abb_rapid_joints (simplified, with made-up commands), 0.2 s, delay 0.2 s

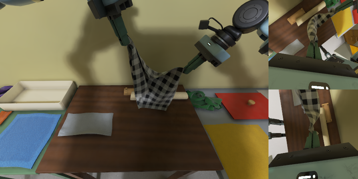R joints 127 50 -90 88 122 -78 -54, 549 -210 1089, 3 53 -85, 100 2 5, 2. L joints 136 19 -79 74 116 -95 17, 520 30 1212, 0 -33 -94, -72 -66 23, 2. Torso joints 426. Base. Head 0 45. Camera 185 0 1337, 71 0 -70, 0 -100 0
T_ROB_R: MoveAbsJ [126.8,50.0,-89.9,88.5,121.5,-77.8,-53.7], v10, fine, tool0;
T_ROB_R: g_MoveTo 1.8;
T_ROB_L: MoveAbsJ [136.4,18.7,-79.1,74.3,115.5,-94.8,17.2], v10, fine, tool0;
T_ROB_L: g_MoveTo 2.0;
Set_torso [425.6];
Set_base [0.0,0.0,0.0];
Set_head [0.0,44.6];

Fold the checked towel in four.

T_ROB_R: MoveAbsJ [132.7,54.7,-91.3,87.6,115.7,-89.2,-55.8], v300, fine, tool0;
T_ROB_R: g_MoveTo 0.0;
T_ROB_L: MoveAbsJ [133.1,18.1,-80.8,78.8,109.8,-93.4,-5.1], v150, fine, tool0;
T_ROB_L: g_MoveTo 2.3;
Set_base [-0.1,-0.1,0.0];
